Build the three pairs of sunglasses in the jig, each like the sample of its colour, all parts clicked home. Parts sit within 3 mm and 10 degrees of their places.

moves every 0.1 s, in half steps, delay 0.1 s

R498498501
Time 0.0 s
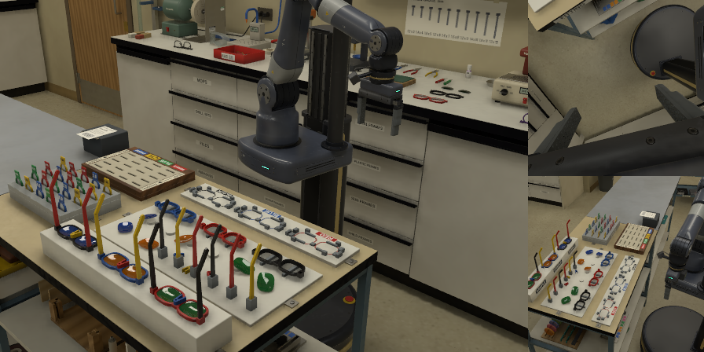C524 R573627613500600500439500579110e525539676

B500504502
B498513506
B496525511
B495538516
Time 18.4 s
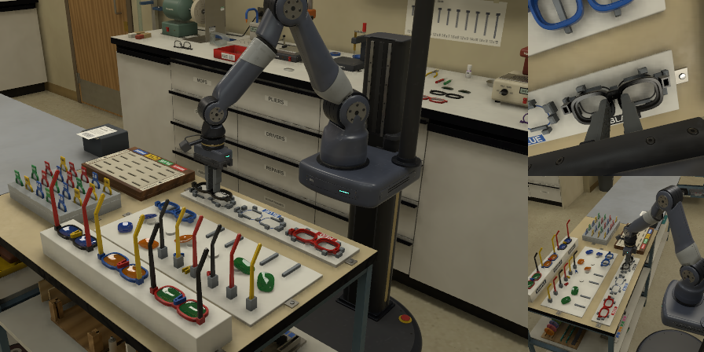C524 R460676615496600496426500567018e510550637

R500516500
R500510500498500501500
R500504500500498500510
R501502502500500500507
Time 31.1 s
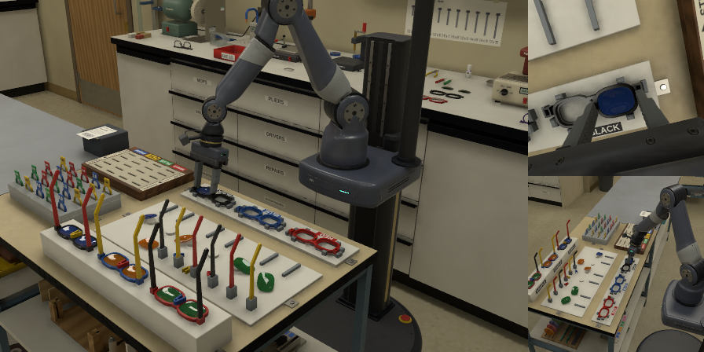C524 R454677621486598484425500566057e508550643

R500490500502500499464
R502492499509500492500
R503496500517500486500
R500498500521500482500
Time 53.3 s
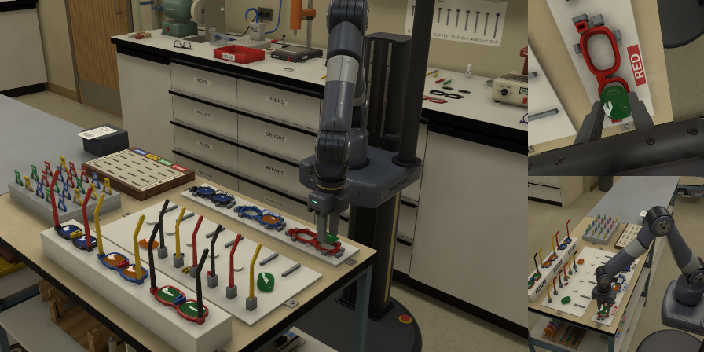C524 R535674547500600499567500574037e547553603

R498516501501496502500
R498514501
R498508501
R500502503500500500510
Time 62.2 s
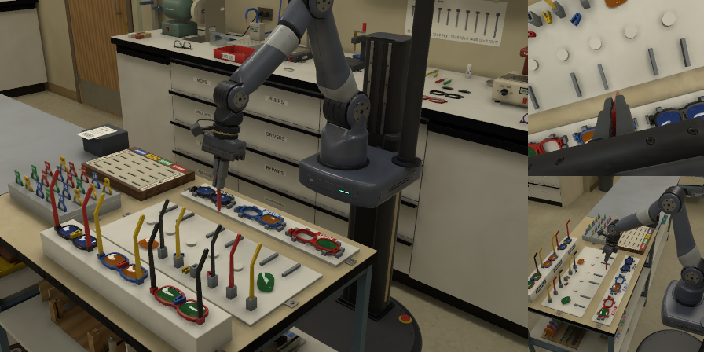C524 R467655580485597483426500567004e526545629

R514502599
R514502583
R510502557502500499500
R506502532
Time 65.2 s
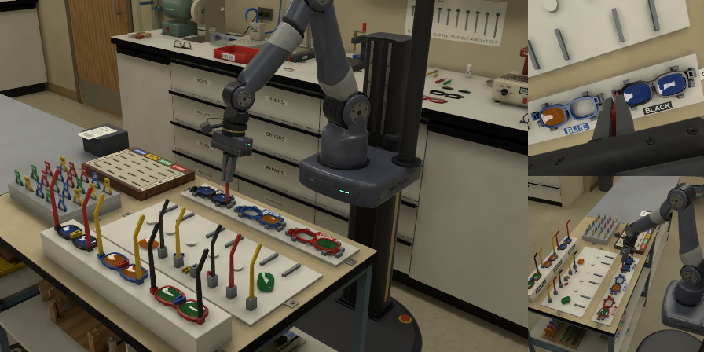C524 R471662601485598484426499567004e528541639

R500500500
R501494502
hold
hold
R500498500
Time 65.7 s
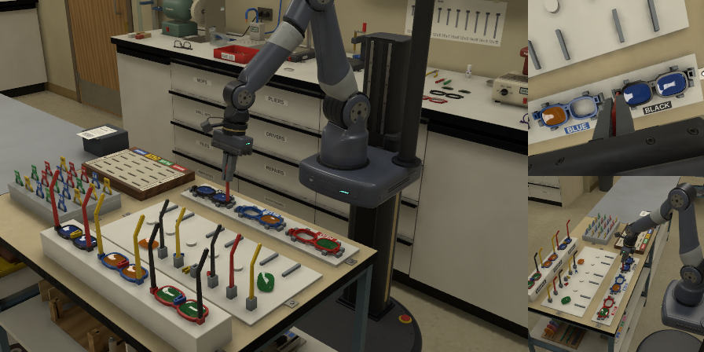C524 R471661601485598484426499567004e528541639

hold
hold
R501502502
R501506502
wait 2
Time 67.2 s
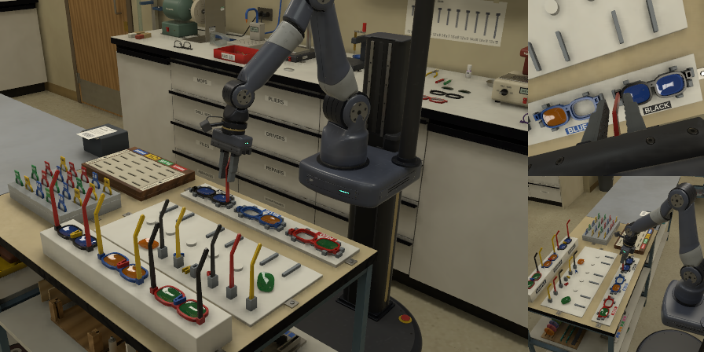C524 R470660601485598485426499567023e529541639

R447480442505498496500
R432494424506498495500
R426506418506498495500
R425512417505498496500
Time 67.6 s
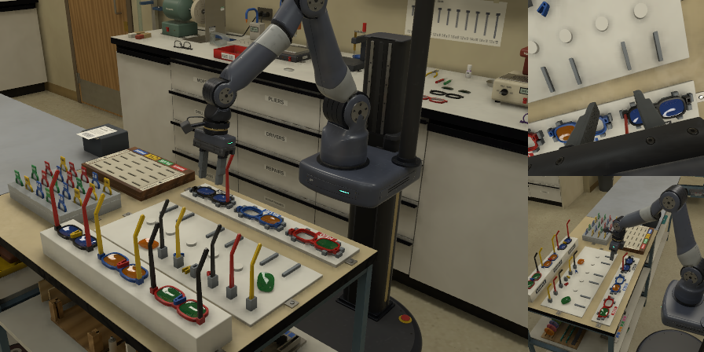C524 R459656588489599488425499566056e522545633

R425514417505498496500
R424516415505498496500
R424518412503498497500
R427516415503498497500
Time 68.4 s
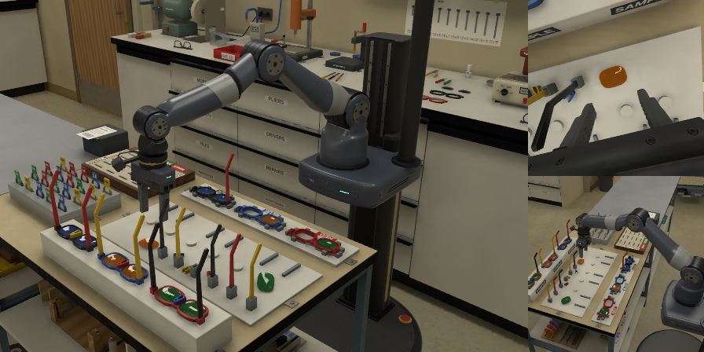C524 R428664553495600495423500564062e496580608

R470522465503498497500
R495540494505496496500
R513544515505496496500
R520528523503498497500
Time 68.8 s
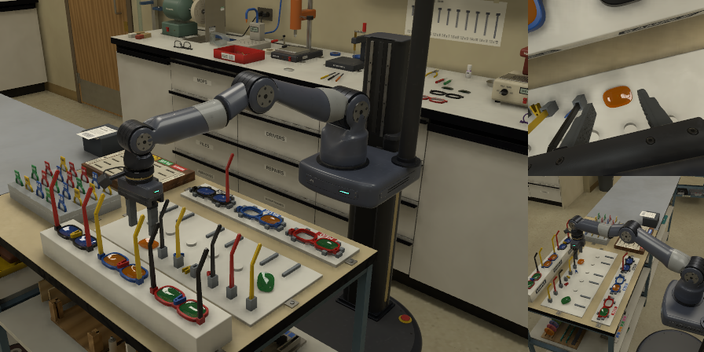C524 R424671548499600499422500562062e490599602

R518514521
R510504512
R504498505500500500500
hold
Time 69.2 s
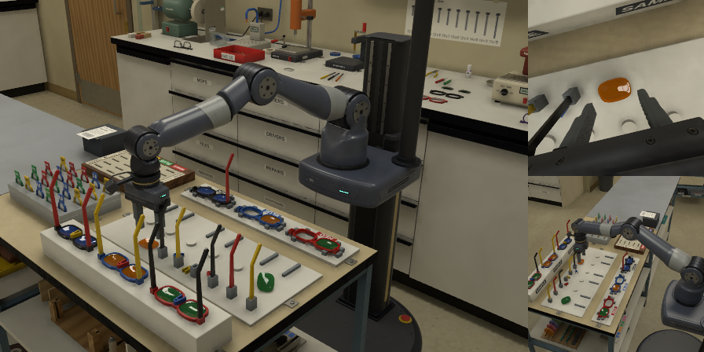C524 R427674551499600500421500562062e491594603

hold
R500514500
R500528500502500499500
R500530500
R501524502
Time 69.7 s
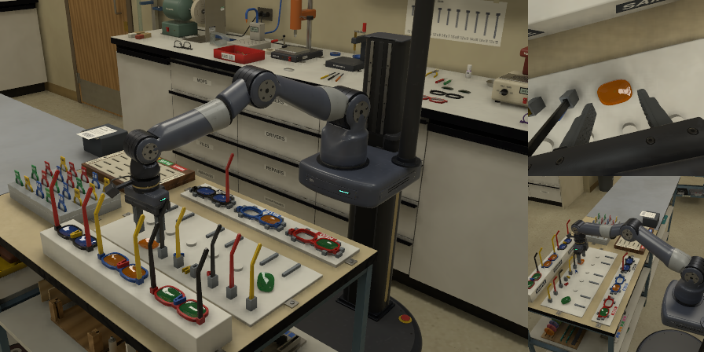C524 R427677551500600500421500562062e491597602

R503516503
R500506503499498498484
hold
R501500502
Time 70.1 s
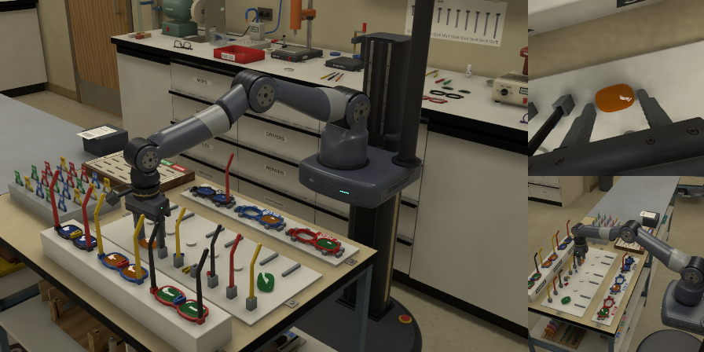C524 R427681551501600500421500561058e490599602

hold
R501496502
R500482500498500501494
R499462498
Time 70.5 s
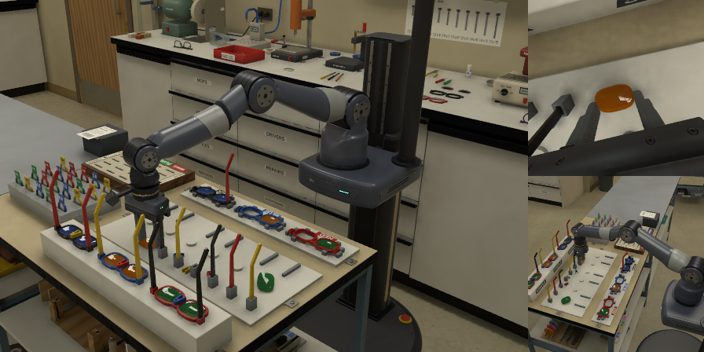C524 R427681551501600500421501561051e490599602

R493430492500502500500
R492402488
R509392498501502502500
R530398511501504502500
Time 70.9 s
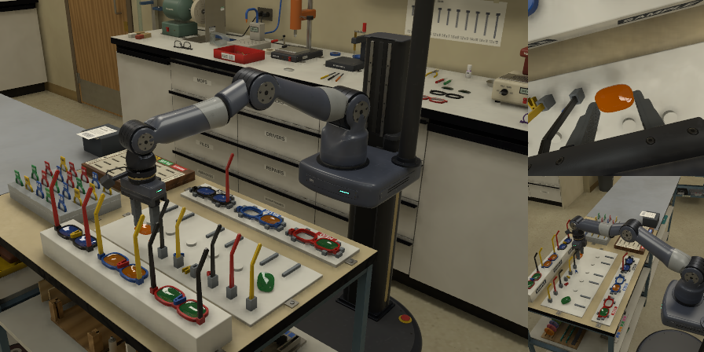C524 R426667549501600500421501562051e491597602

R553428528
R568468542
R577488549500502500500
R589494557
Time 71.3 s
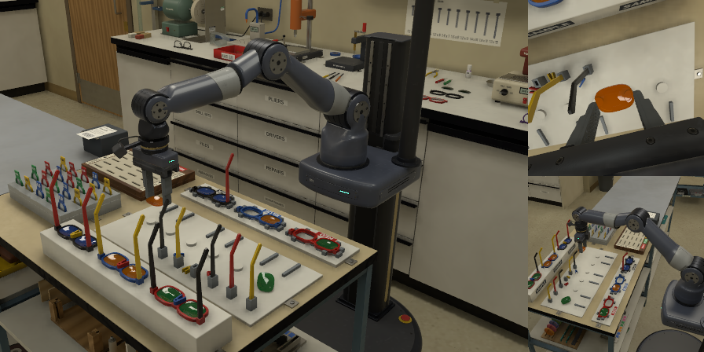C524 R435652554500600500422500563051e499576607

R600498567
R606498570500502497500
R607500571500504497500
R606504570
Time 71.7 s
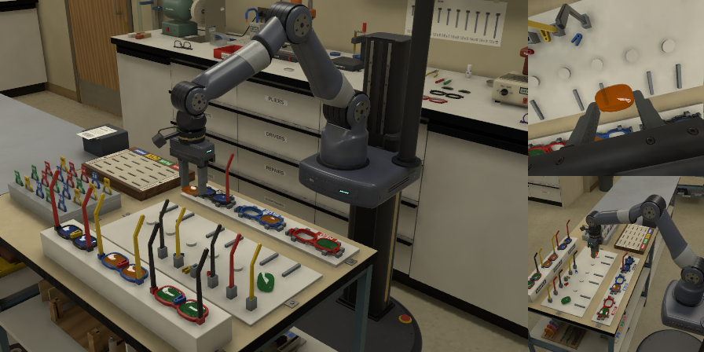C524 R456651568499600500423500564051e514556618

R604512568502502499500
R599534568
R586560563502502499500
R563580551
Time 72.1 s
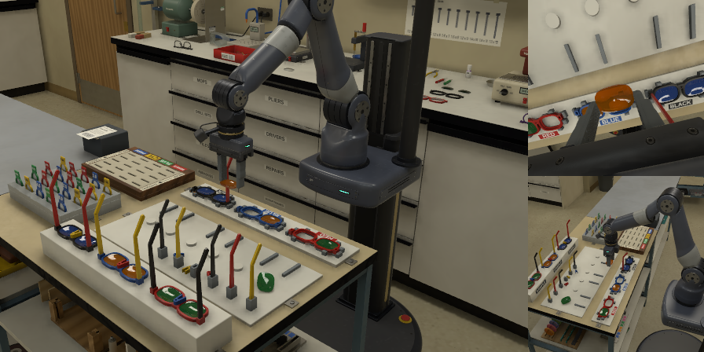C524 R478655582499600500424500565051e527545628

R544586539500502500500
R527566525500502500500
R516542515
R505518506
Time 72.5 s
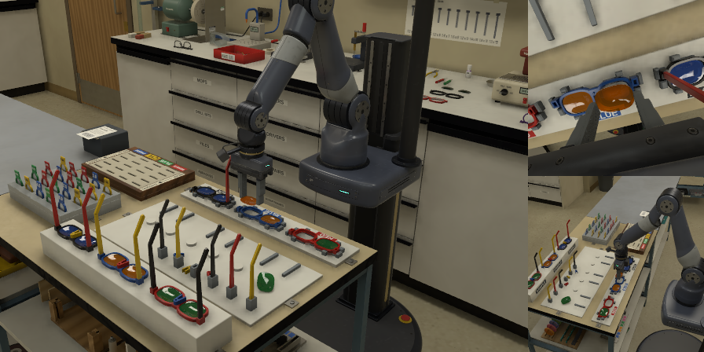C524 R489672590500600500425500567051e526546626

R501506504
hold
hold
R500506500
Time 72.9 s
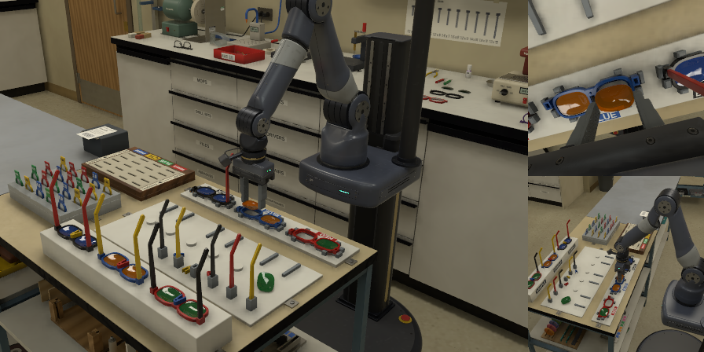C524 R489674591500600500425500567051e525547625

R500514500
R500516500
R501512502
R501508502
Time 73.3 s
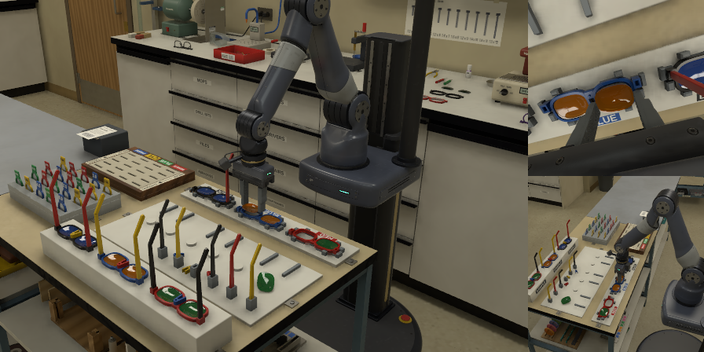C524 R489677591500600500425500567051e523548623

R500504500500500500510
R498500501500500500507
hold
hold
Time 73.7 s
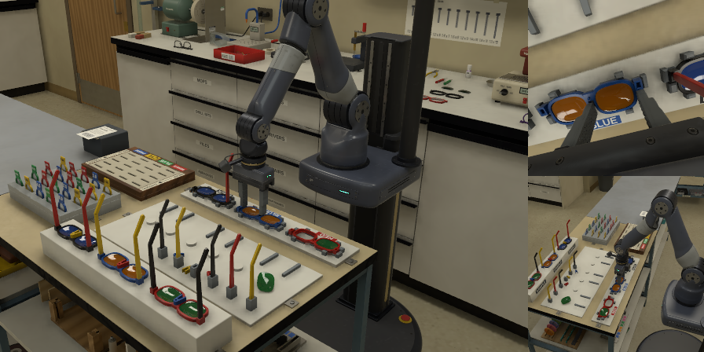C524 R489678591500600500425500567058e523549623

hold
R501494502
R501490502498500501464
R499494498
R496498495
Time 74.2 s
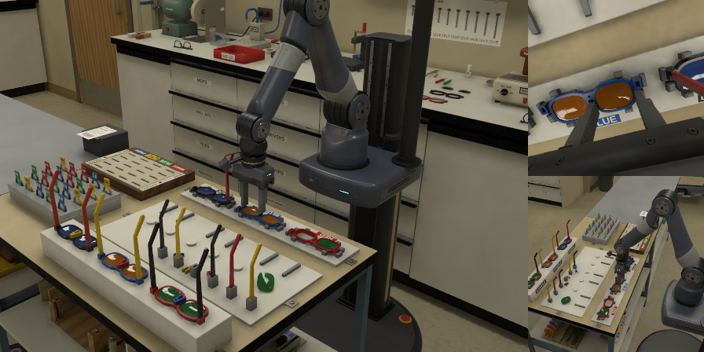C524 R489677591499600500425500567049e523548623

R495500494
R495502497
R496508498
R500512500
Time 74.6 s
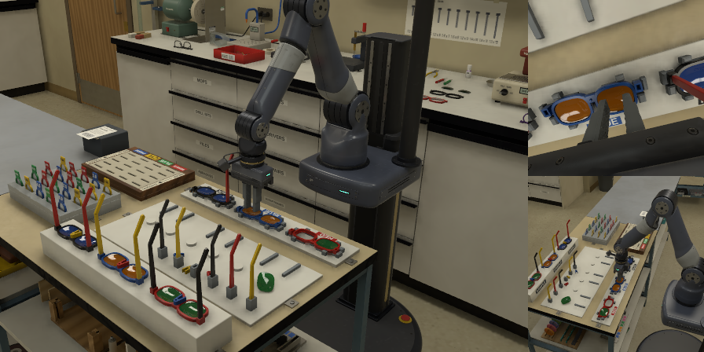C524 R488677590499600500425500567022e523549623

R500508500
hold
hold
R501514502
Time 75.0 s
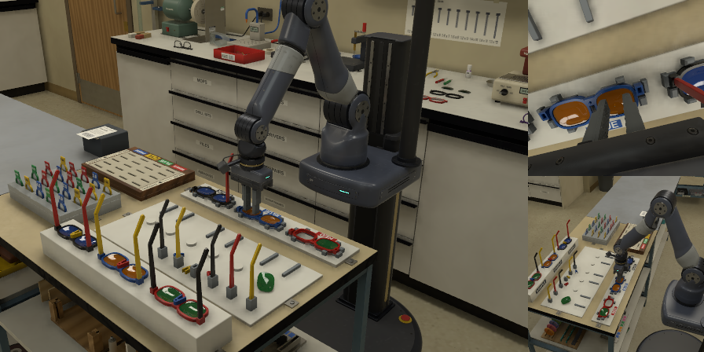C524 R488679590499600500425500567022e522549622

R501524502
R501528502
R501530502
R501522502
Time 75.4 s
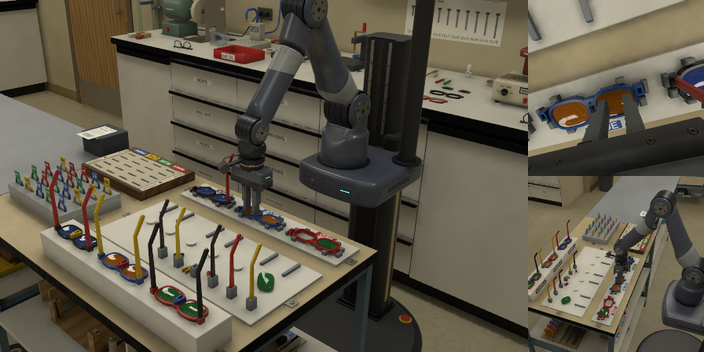C524 R488679590499600499425500567022e521550622

R501512502
hold
R501510502
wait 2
R501490502
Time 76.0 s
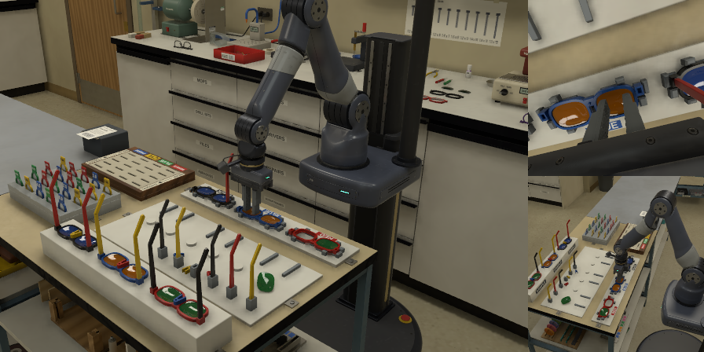C524 R488679590499600500425500567022e522550622

R498470494500500500504
R476462463497500503500
R455468430494500505500
R443476409492502507500
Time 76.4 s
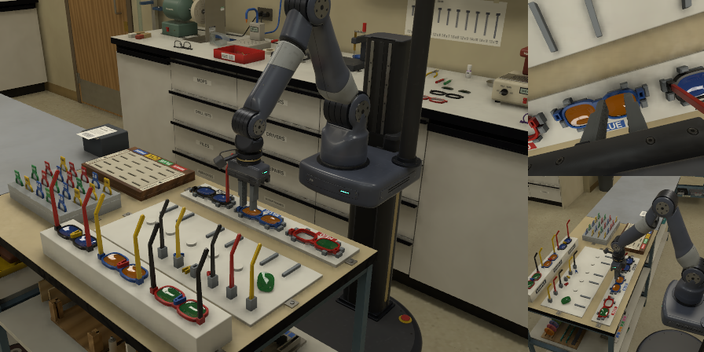C524 R485673584498600498425500567026e523548623

R438478401491500508500
R436478399489500509500
R438478401489500509500
R438478401489500509500
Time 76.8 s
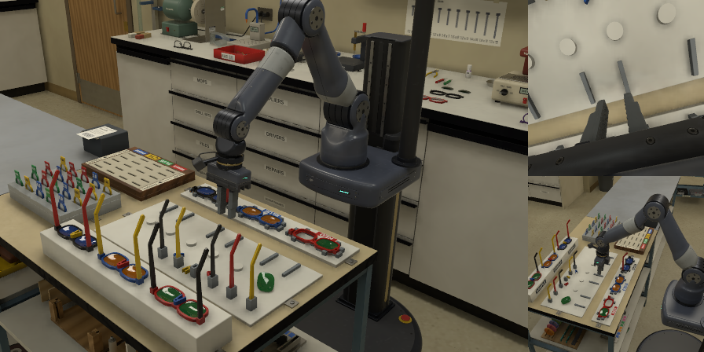C524 R471668563492599492426500567026e520554615

R439480402489500509500
R442480405491500508500
R445480412491500508500
R459484438492500507500
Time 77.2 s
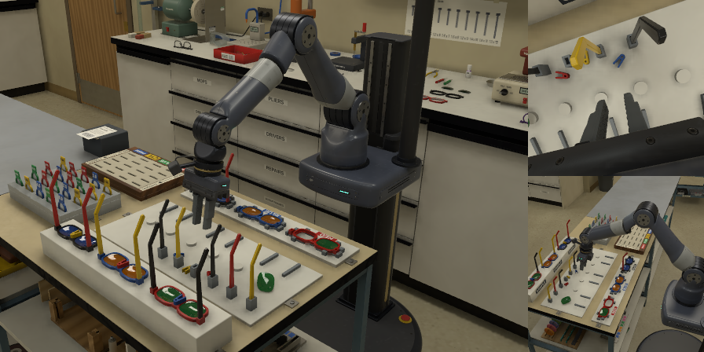C524 R458664541486598486426500567026e514563606

R476490463
R490494485497500503500
hold
R500498503
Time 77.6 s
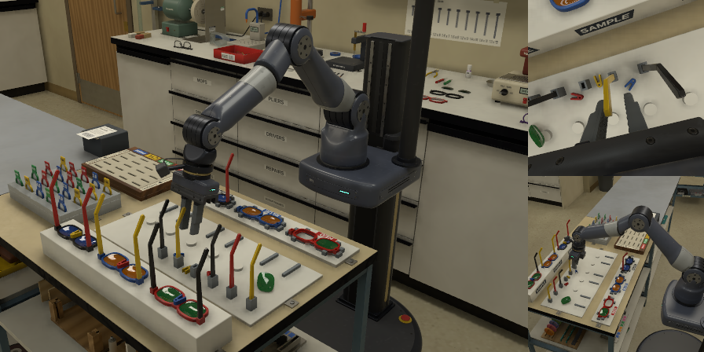C524 R453662534484597483426500567026e512569602

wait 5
R500498503
hold
hold
hold
R491502489
R479506476499500498500
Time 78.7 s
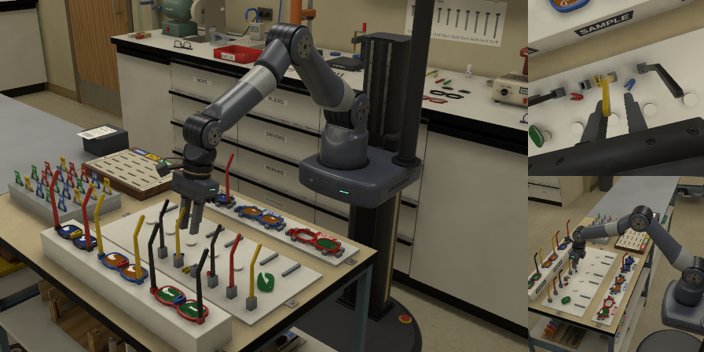C524 R453662534484597483426500567026e512569602

R475508471
R478506477
R485502486
R493500495
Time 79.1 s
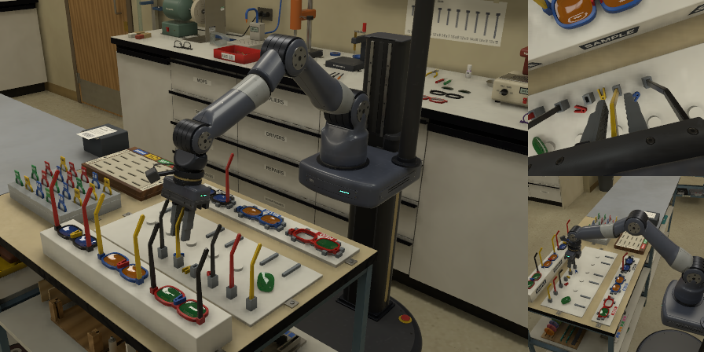C524 R448664528485597482426500567026e508576598

hold
R500500500
R500498500500500500474
R501498502
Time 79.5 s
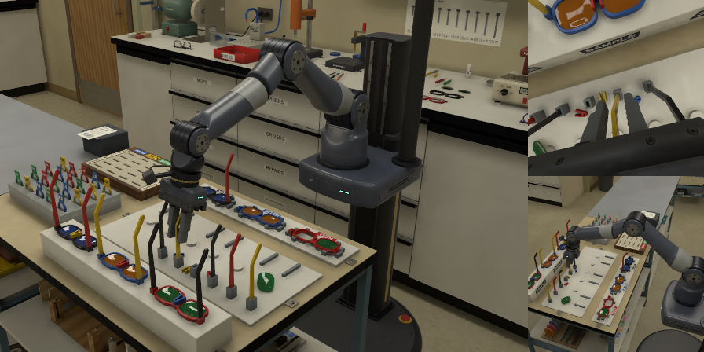C524 R447664527484597482426500567026e508577598

hold
hold
hold
hold
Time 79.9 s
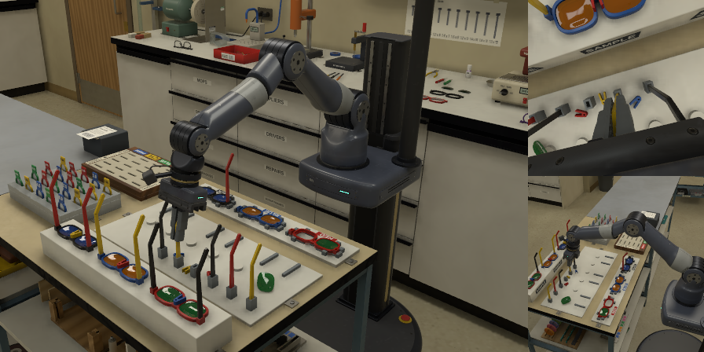C524 R447664527484597482426500567004e508577598

R500496503
R500486503
R500474503
R503462503
R503458503
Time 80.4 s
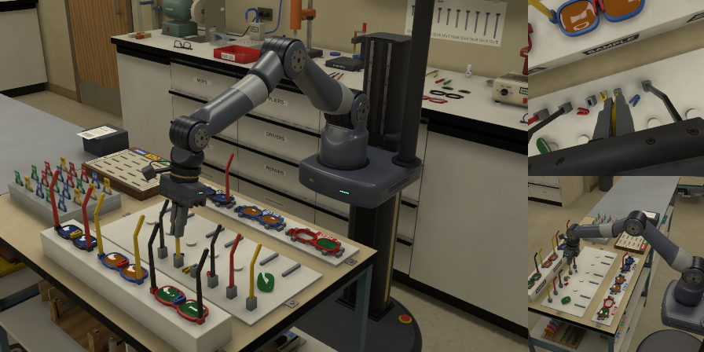C524 R447661527484597482426500567004e508576598

R504460507
R509470519
R522480547
R536490575
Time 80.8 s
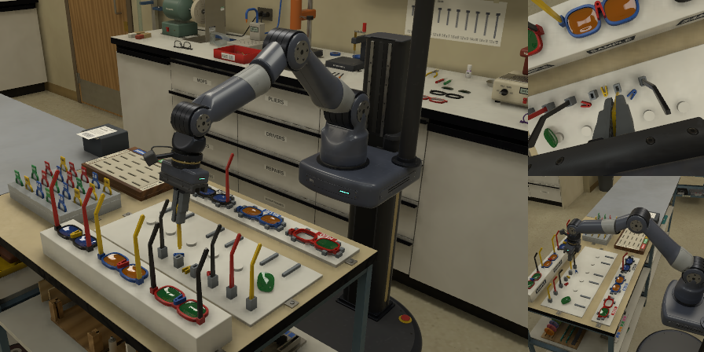C524 R449653530484597482426500567004e510571601

R545496591
R548502598502500499500
R548504598
R547504600
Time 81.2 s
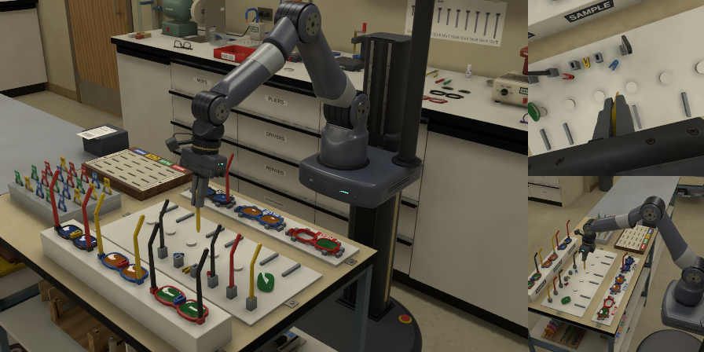C524 R458653550484597482426500567004e517557613

R547504597
R547504600503500497500
R548504598
R546504595
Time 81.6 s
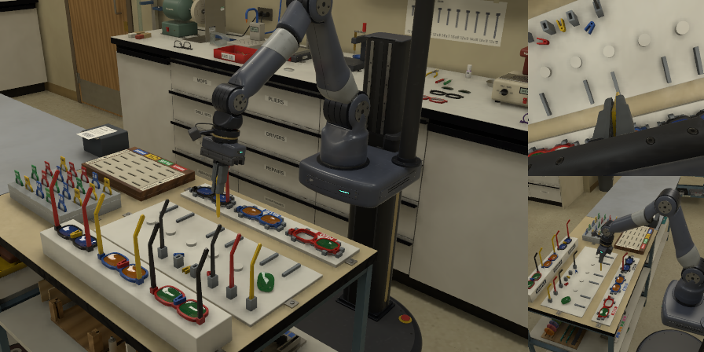C524 R468654571485597483426500567004e525547625

R546504593
R541504587
R531502566502500499500
R520502541
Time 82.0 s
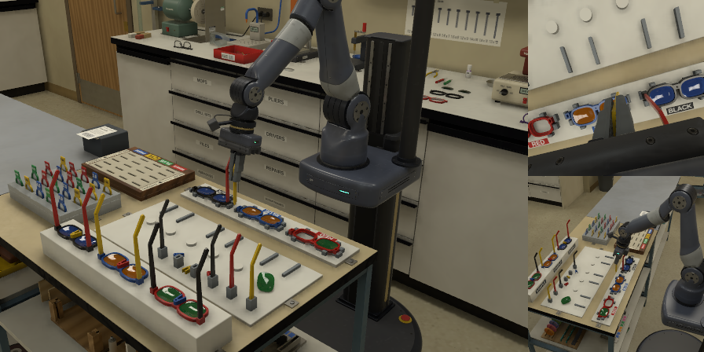C524 R478655590486598483426501567004e533540637

R509502519
hold
R500498500
hold
hold
